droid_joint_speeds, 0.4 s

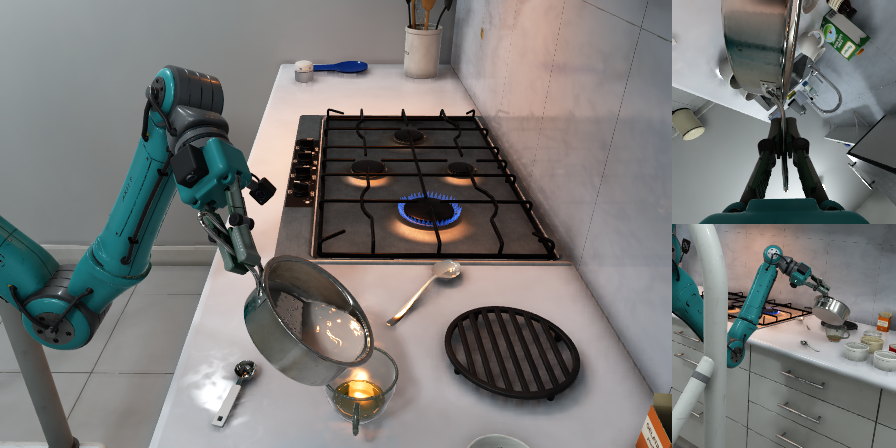R joints 1 33 119 -55 -102 72, 890 -201 1131, 37 -81 -45, 76 0 64, 5. Camera 993 -703 1462, -1 86 -50, 100 1 0

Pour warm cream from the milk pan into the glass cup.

[0.00, 0.06, -0.06, -0.02, -0.05, -0.08, 1.00]
